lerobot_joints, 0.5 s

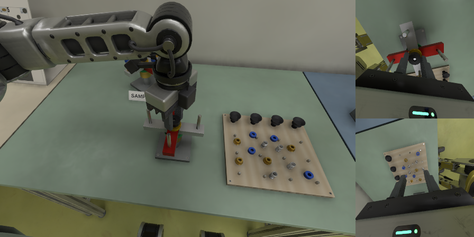R joints 103 73 -76 122 -72 110 -37, 329 -300 1052, 0 0 -100, -100 0 0, 47. L joints 85 26 -83 113 -93 96 148, 363 48 928, 0 0 -100, 87 -49 0, 31. Torso joints 376. Base. Camera 115 9 1243, 62 7 -78, 12 -99 0
{"right_j1.pos": 102.7, "right_j2.pos": 73.2, "right_j3.pos": -76.0, "right_j4.pos": 122.2, "right_j5.pos": -72.2, "right_j6.pos": 109.9, "right_j7.pos": -37.4, "right_grip.pos": 43, "left_j1.pos": 84.6, "left_j2.pos": 25.6, "left_j3.pos": -82.9, "left_j4.pos": 112.7, "left_j5.pos": -92.8, "left_j6.pos": 96.2, "left_j7.pos": 147.7, "left_grip.pos": 28, "t1.pos": 376.4, "forward.pos": 0.0, "left.pos": 0.0, "turn_left.pos": 0.0}

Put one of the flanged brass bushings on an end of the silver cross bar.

{"right_j1.pos": 102.7, "right_j2.pos": 73.2, "right_j3.pos": -76.0, "right_j4.pos": 122.1, "right_j5.pos": -72.2, "right_j6.pos": 109.9, "right_j7.pos": -37.4, "right_grip.pos": 42, "left_j1.pos": 84.7, "left_j2.pos": 25.7, "left_j3.pos": -83.0, "left_j4.pos": 112.8, "left_j5.pos": -92.7, "left_j6.pos": 96.1, "left_j7.pos": 136.8, "left_grip.pos": 23, "t1.pos": 376.4, "forward.pos": 0.0, "left.pos": -0.1, "turn_left.pos": 0.0}
